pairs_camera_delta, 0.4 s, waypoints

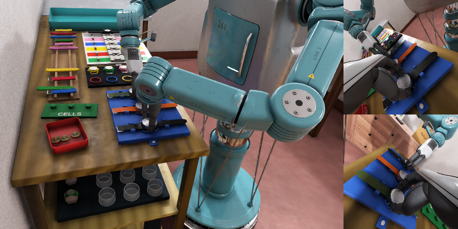R -122 -84 901, -11 81 58, 22 59 -78, 37, tips 15 21 124, 24 74 125, 6 74 124. L -64 20 766, -10 82 57, 22 58 -79, 37, tips 16 -22 124, 24 -74 125, 6 -73 125. Base. Camera 1297, 11 -81 -57

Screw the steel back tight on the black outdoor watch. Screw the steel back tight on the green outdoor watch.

R: position x=+0 y=+0 z=-1 rotation rx=-4.5 ry=+29.4 rz=+20.5 grip=-13 thumb thumb_x=+0 thumb_y=-1 thumb_z=-1 index index_x=+0 index_y=+0 index_z=+0 middle middle_x=+0 middle_y=+0 middle_z=+1 | L: position x=-1 y=-1 z=+0 rotation rx=-3.3 ry=+29.5 rz=+20.9 grip=-13 thumb thumb_x=+1 thumb_y=+0 thumb_z=+0 index index_x=+0 index_y=-1 index_z=+0 middle middle_x=+0 middle_y=-1 middle_z=+0
